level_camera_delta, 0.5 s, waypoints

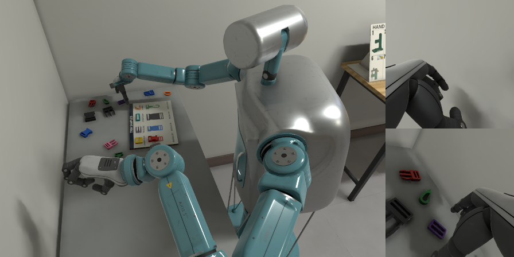R -319 808 1104, 0 100 0, -57 0 82, 70, tips 15 -12 123, 15 101 125, 6 43 74. L -244 549 398, -57 82 0, 82 57 0, 23, tips 17 -20 106, 17 -73 107, 7 -43 74. Base. Camera 852, 1 67 74, 100 -2 0

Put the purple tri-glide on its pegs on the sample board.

R493528512500500500473t500520494i500482490m500500500 L500500500500500500501t500500500i500500500m500500500 B500500500
